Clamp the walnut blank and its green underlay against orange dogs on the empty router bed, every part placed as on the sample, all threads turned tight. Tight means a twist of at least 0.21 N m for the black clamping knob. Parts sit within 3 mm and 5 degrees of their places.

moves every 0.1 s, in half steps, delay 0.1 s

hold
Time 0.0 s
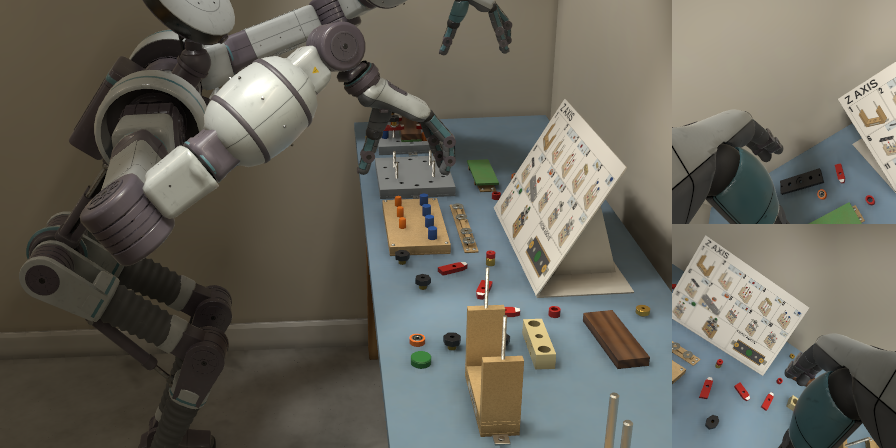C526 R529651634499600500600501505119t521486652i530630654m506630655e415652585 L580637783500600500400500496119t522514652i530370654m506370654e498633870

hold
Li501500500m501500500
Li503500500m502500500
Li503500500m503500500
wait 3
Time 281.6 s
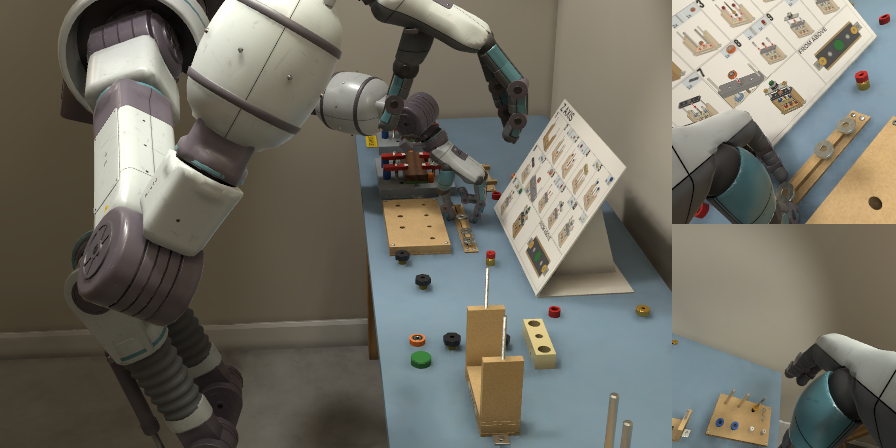C526 R534587504500600500597500476119t521486652i530630654m506630655e444622485 L569718727500600499405500531016t521467653i523417654m509446593e448658798

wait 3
L498502500
L498506502
L500500500
hold
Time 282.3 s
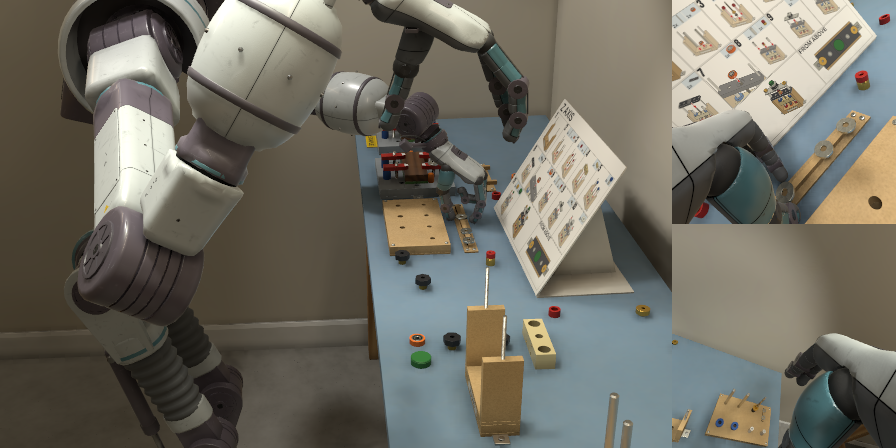C526 R534587504500600500597500476119t521486652i530630654m506630655e444622485 L568718727500600499405500531016t521467653i523416654m509446593e448658799

L500500500
hold
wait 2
L500490502
L500480502
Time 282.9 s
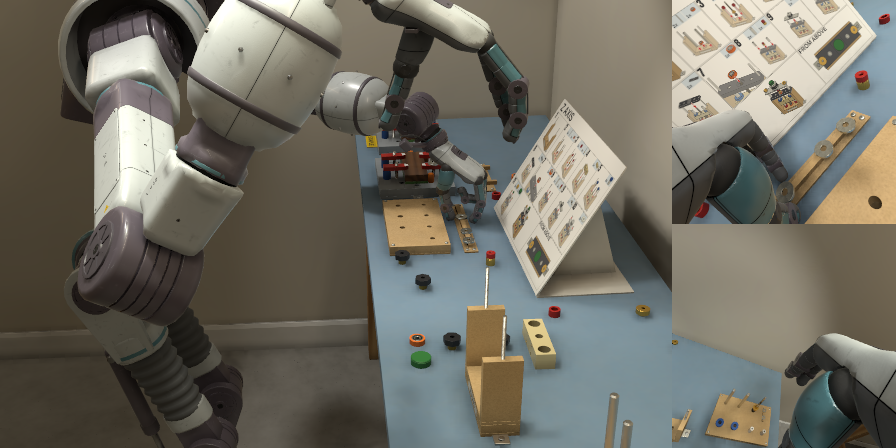C526 R534587504500600500597500476119t521486652i530630654m506630655e444622485 L568718727500600500405500531016t521467653i523416654m509446593e448658799

L502468502
L500464500
L502464500
L500470500
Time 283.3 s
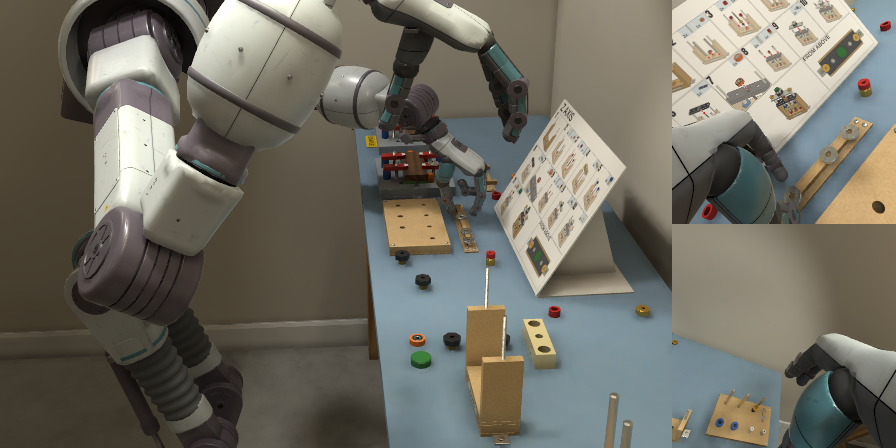C526 R534587504500600500597500476119t521486652i530630654m506630655e444622485 L568712727500600500405500531016t521467653i523416654m509446593e449655800

L500482500
hold
hold
hold
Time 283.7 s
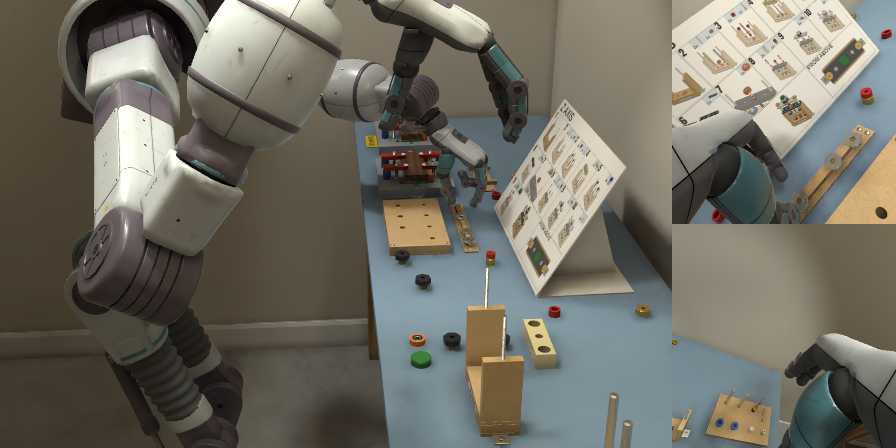C526 R534587504500600500597500476119t521486652i530630654m506630655e444622485 L568709727500600500405500531016t521467653i523416654m509446593e449654801

hold
L500488500
L500476500
L502478500
L500494498
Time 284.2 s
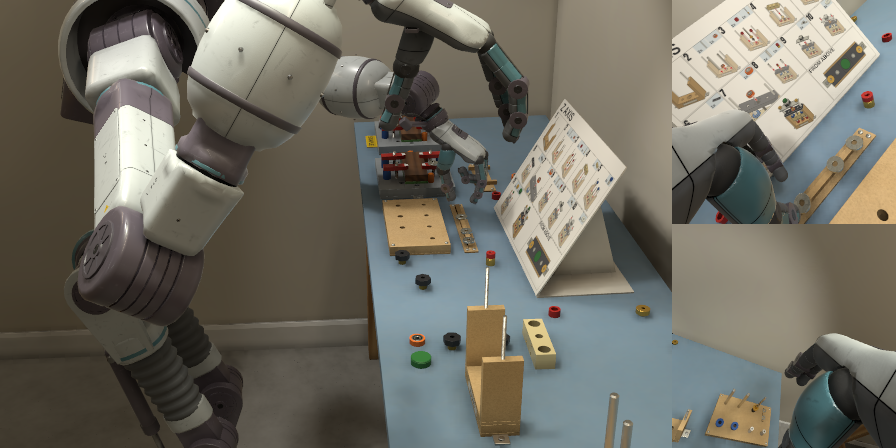C526 R534587504500600500597500476119t521486652i530630654m506630655e444622485 L568705727500600500405500531016t521467653i523416654m509446593e450653801

L500512498
L500520498
L500518500
hold
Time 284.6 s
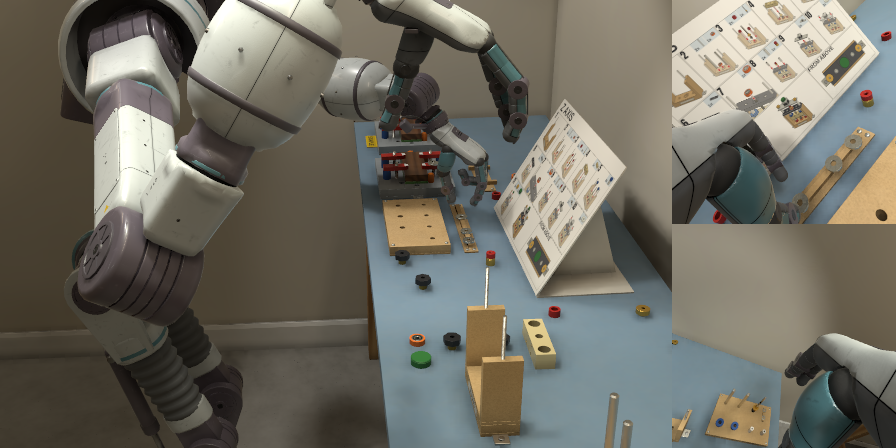C526 R534587504500600500597500476119t521486652i530630654m506630655e444622485 L569708727500600500405500531016t521467653i523416654m509446593e449655801

hold
hold
L498514500
L498526498
L498534498
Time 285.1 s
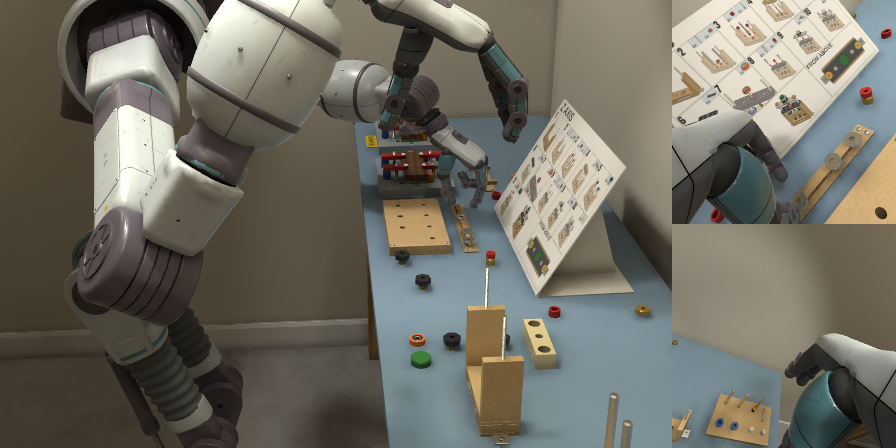C526 R534587504500600500597500476119t521486652i530630654m506630655e444622485 L568711727500600500405500531016t521467653i523416654m509446593e449656800

L500528500
L500524500
L500516500
L500508500
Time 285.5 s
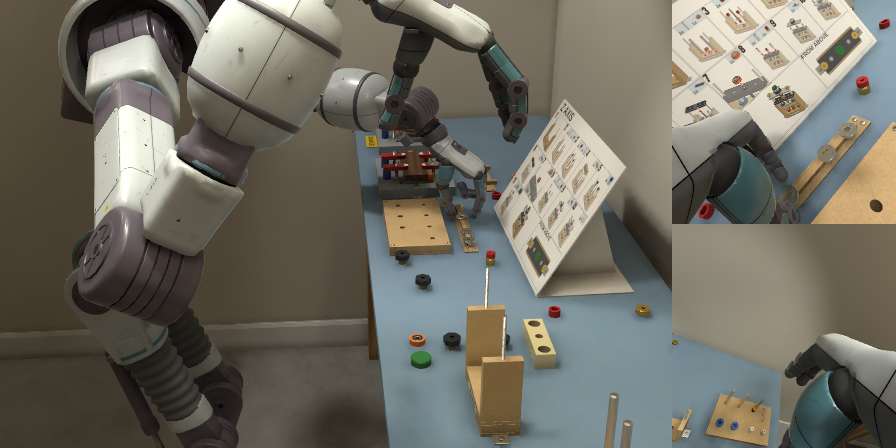C526 R534587504500600500597500476119t521486652i530630654m506630655e444622485 L568716727500600500405500531016t521467653i523416654m509446593e448657799

hold
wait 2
L500502498
L500506500
L500508500
